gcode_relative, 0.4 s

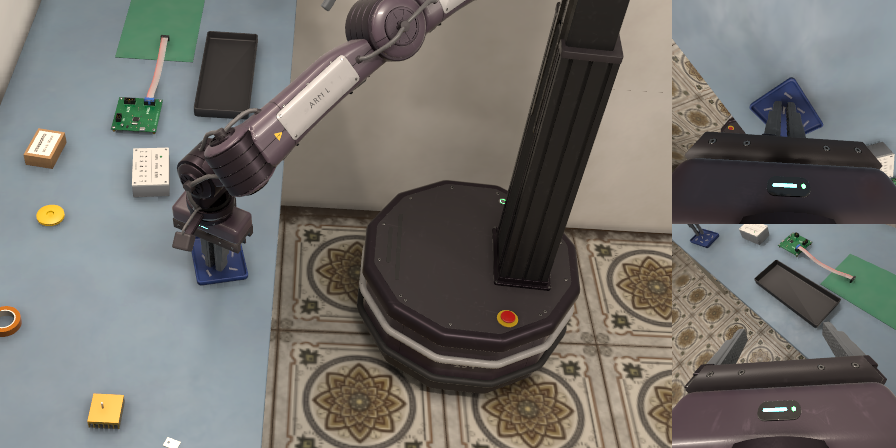R 430 -4 132, 45 60 -66, 77 -63 -4, 110. L 498 596 24, -2 -7 -100, 93 -36 0, 7. Camera 297 1601 1187, 1 -69 -72, -99 -9 7

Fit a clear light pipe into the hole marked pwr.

T2 G91 G1 X-0.1 Y-0.3 Z-6.2 A0.0 B0.0 C0.0 S8.7
